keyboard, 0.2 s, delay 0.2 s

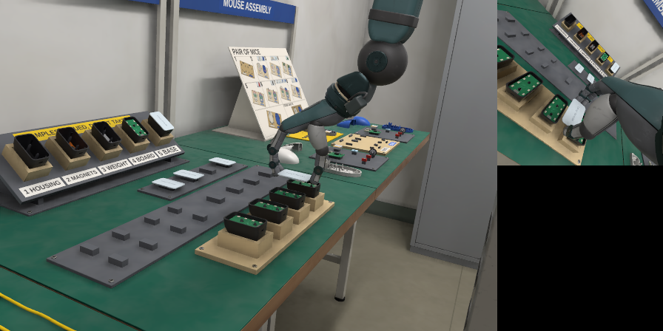R 103 231 787, -1 100 1, -88 -2 48, 54, tips 15 12 125, 24 81 126, 7 81 125. Base. Camera 310, 2 28 96, 100 -8 0

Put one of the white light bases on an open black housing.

> x15 B 5 0 0.0
